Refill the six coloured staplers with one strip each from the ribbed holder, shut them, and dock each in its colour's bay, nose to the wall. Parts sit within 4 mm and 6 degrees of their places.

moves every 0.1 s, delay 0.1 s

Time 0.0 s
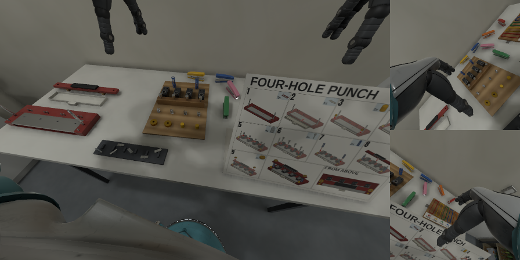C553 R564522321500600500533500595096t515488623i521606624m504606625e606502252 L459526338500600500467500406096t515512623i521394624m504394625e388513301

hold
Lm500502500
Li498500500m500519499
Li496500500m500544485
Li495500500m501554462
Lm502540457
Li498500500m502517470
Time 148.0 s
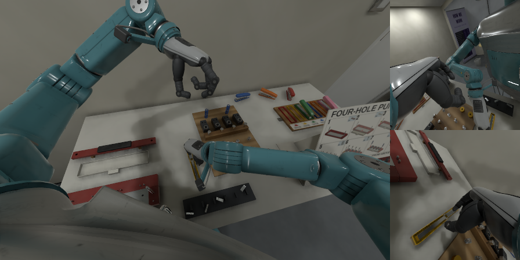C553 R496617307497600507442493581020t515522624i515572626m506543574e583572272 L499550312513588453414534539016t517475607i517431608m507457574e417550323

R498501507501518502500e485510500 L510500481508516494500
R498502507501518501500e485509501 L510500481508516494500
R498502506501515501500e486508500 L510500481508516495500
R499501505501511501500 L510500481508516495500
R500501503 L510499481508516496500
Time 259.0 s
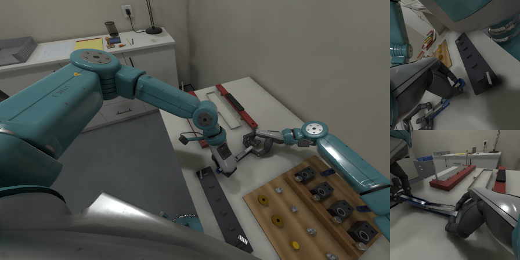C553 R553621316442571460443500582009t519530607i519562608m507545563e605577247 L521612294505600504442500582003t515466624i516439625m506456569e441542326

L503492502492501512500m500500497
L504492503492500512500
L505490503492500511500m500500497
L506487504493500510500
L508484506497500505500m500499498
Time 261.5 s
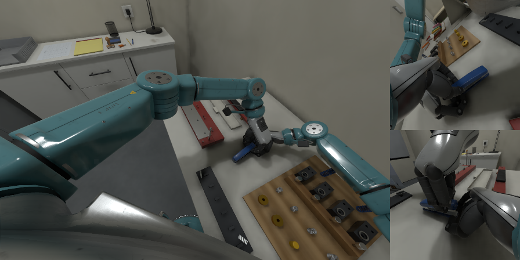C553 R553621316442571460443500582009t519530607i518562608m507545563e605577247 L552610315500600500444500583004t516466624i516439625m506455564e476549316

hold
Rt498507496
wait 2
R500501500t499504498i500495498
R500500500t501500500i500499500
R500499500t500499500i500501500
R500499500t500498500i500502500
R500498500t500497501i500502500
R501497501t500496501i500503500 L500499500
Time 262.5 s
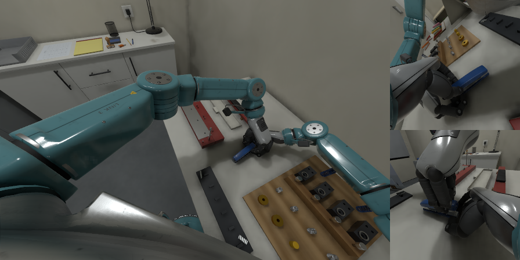C553 R553620316442571460443500582012t518528607i518565608m507545563e605577247 L552610315500600500444500583004t516466624i516439625m506455564e476549316

R507493505t499495500i499506500m500499504 L500490500
R513486508500501499500t499497499m500499506 L500480501500499500500
R518474509501502495500m500500506 L498469506500496500500
R521463509501504491500m500500506 L496462511500491500500
R521457506502507488500t499500500m500500505e522470495 L493465515500487500500
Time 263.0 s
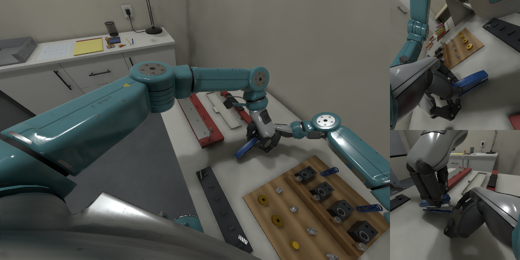C553 R560609320446575463446503584019t518523607i517570608m507544570e609571248 L551598317500600500439500579004t516466624i516439625m506455564e472542319

R519456502502508486500 L491471519500484500500
R519456500503509485500m500500502 L491474521499483500500
R518456501503509485500 L491475521499483499500
R518456501504509485500 L491475521500483500500
R518456501504509485500 L491475522500483500500e481480504
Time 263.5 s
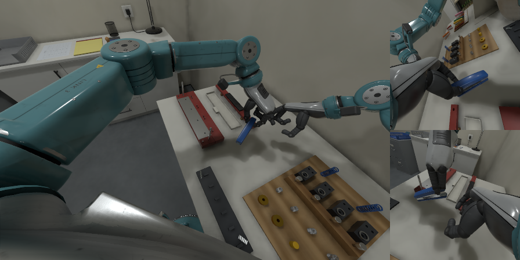C553 R571586321464590475463511592019t517523607i517570608m507544574e619554244 L546583328500600500417500556004t516466624i516439625m506455564e461534323

R518456501504510486500 L491475521500483500500
R518456501505510486500 L491476520500484500500
R517456501506510487500 L493480517500487500500
R517456501506510487500 L495486513500490500500
R518456501506511487500 L497493506
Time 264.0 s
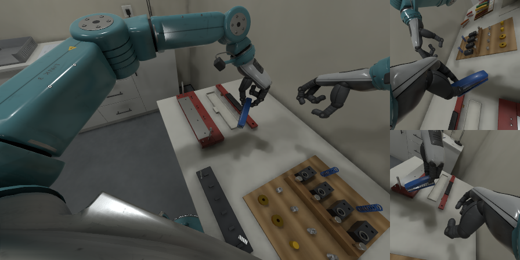C553 R582562322485598489484508598019t517523607i517570608m507544574e622541243 L542572338500600500405500532004t516466624i516439625m506455564e453526325

R517458501507510488500e501475500 L499498502500498500500
R513466500506508490500 L500499500
R510475500504506492500
R506487500502504496500 L500500500
R502496500
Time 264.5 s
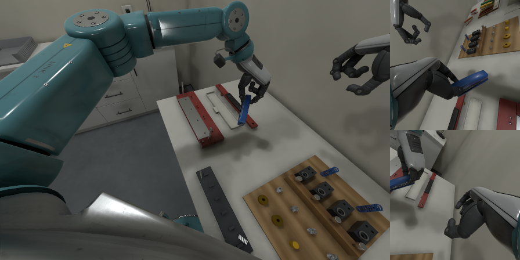C553 R589546323500600500499500600019t517523607i517570608m507544574e622532243 L542571338500600500405500531004t516466624i516439625m506455564e453525325

R500500500
hold
L500499500
R499494499e497503503 L500493499e502513500
R499484499e493502507 L500484498501501500500e505523497
R499478499501500499500e491497508 L499478499501500500500e509520492
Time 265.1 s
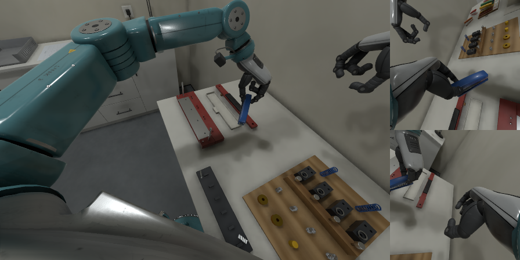C553 R589545324500600500499500600019t517523607i517570608m507544574e620535246 L542570339500600500405500532004t516466624i516439625m506455564e454533325

R500477499e490494507 L499477500e513512489
R501481500500500500500e490494506 L500482501e515507487
R501489502e490498506 L501489501e515507488
R500498502499500500500e493504506 L501497501499500501500e512510491
Re496505504 Le506508496
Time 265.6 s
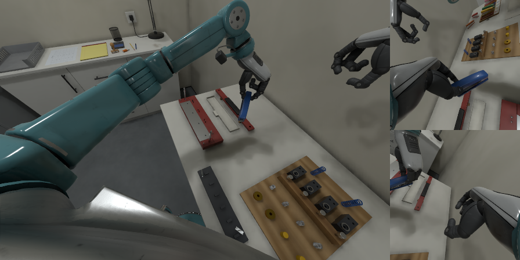C553 R591547328500600500499500600019t517523607i517570608m507544574e617543253 L544572343500600500405500531004t516466624i516439625m506455564e463547323

L500501501500500500500
hold
hold
B500500499
B498499492
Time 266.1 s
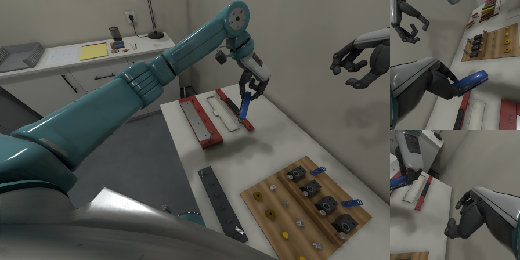C553 R591546328500600500499500600019t517523607i517570608m507544574e617543253 L543572343500600500405500531004t516466624i516439625m506455564e463548323

B494498480
B491496468
B488495457
R501500500 B485494447
B483494439
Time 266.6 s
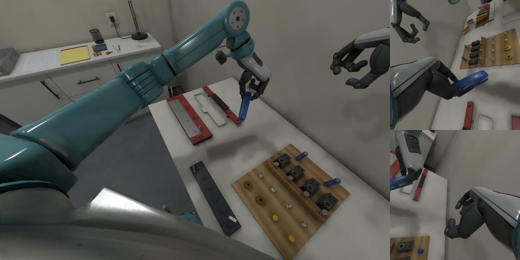C553 R591546328500600499499501600019t517523607i517570608m507544574e617543253 L543572343500600500405500531004t516466624i516439625m506455564e463548323

B481493433
L500499499 B480493429
B479493427
B479493426
B479493427
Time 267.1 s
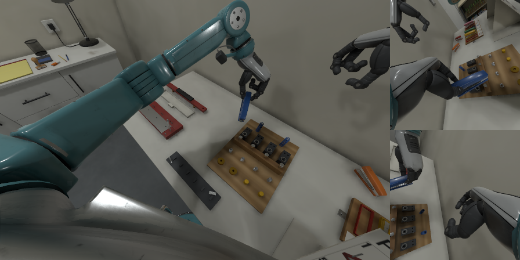C553 R591546328500600500499500600019t517523607i517570608m507544574e617543253 L543572343500600500405500531004t516466624i516439625m506455564e463548323

B481493431
B483494438
B485494445
B487495454
B490496465
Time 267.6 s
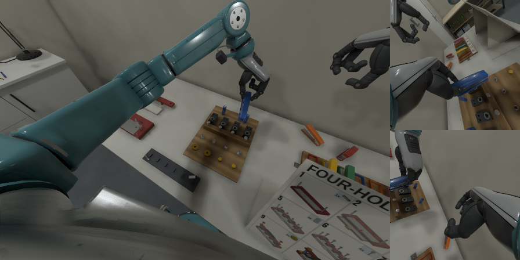C553 R591546328500600500499500600019t517523607i517570608m507544574e617543253 L543572343500600500405500531004t516466624i516439625m506455564e462548323

B493498476
B497499488
B500499494
B503497488
B505495476
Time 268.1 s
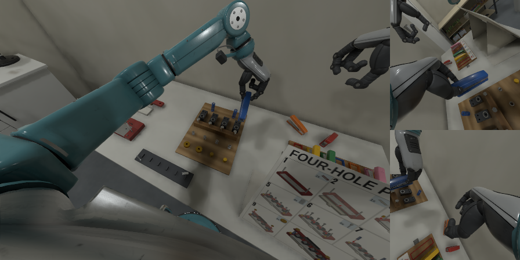C553 R591546328500600500499500600019t517523607i517570608m507544574e617543253 L544572343500600500405500531004t516466624i516439625m506455564e463548323

B507493463
Lt503483494i502516494m500500499 B510491453
B512489444
B513487437
B513485431
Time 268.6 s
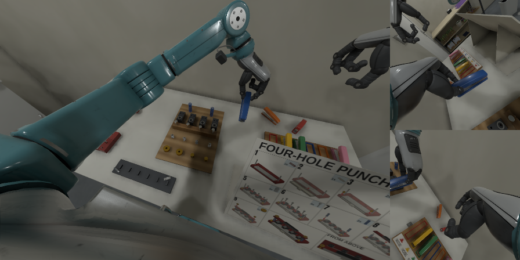C553 R591546328500600500499500600019t517523607i517570608m507544574e617543253 L543572343500600500405500531004t516466624i515439625m506455563e463548323

B514485427
B515485425
B515485426
B514485429
B513486434
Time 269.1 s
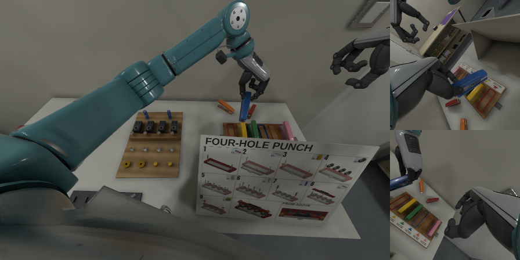C553 R591546328500600500499500600019t517523607i517570608m507544574e617543253 L543572343500600500405500531004t517466624i515439625m506455563e462548323

B512488440
B510490447
B509492457
B507494468
B504496480
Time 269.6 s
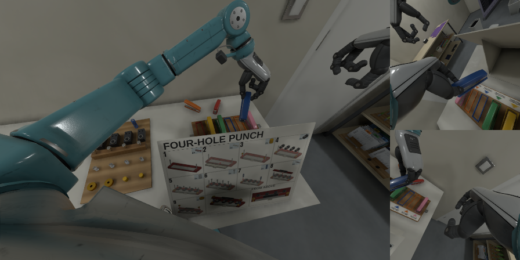C553 R591546328500600500499500600019t517523607i517570608m507544574e616543253 L543572343500600500405500531004t517466624i515439625m506455563e462548323

B501498491
hold
hold
Lt501483494
hold
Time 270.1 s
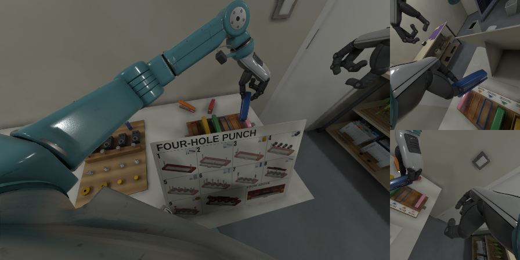C553 R591546328500600500499500600019t517523607i517570608m507544574e617543253 L543572343500600500405500531004t517466624i515439625m506455563e463548323

hold
hold
L497507505500496500500
L495514511500492500500
L492522516500487500500
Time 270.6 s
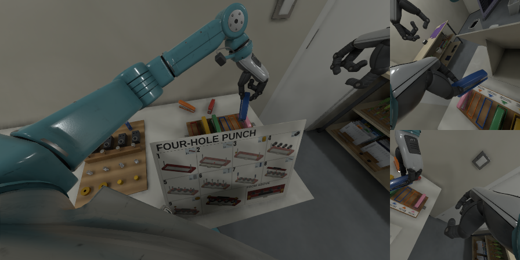C553 R591546328500600500499500600019t517523607i517570608m507544574e617543253 L542575345500600500403500525004t516466624i515439625m506455563e461550323

L490528520500484500500
L488531522500482500500
L488531523500482500500
L489530522500482500500
L490529521501483500500
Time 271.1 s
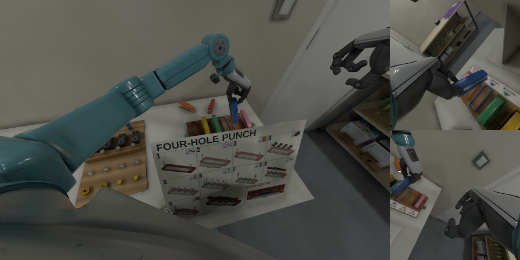C553 R591546328500600500499500600019t517523607i517570608m507544574e617543253 L537591357500600499400500493004t516466624i515439625m506455563e453559323

L491523517501486500500
L493516512500490500500
L496509507500495500500
L499504503500498500500
hold
